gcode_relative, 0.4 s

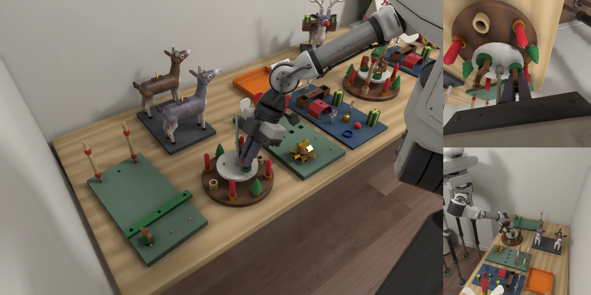R 577 144 103, -14 47 -87, -96 -27 0, 8. Base. Camera 43 370 679, 71 -22 -67, -33 -94 -4

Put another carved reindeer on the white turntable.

G91 G1 X0.4 Y0.4 Z-9.8 A0.0 B0.0 C0.0 S0.0
